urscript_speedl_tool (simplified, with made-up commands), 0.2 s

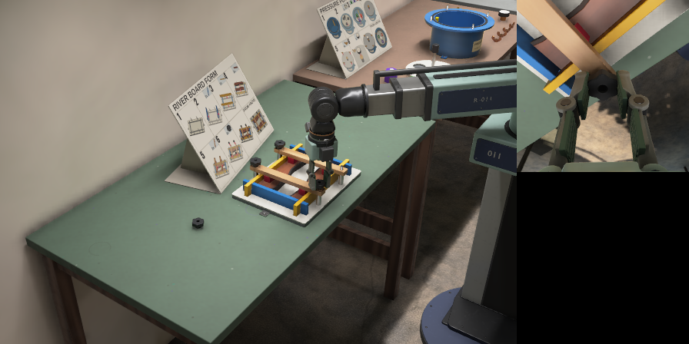R 149 909 1379, 0 100 0, 96 0 28, 28. Base. Camera 994, -1 54 84, 100 1 0

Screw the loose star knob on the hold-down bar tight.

speedl(in_tool([0.000, 0.000, 0.000, -0.01, 0.04, 2.03]), a=5)
rq_move(254)
set_base([0.000, 0.000, 0.00])
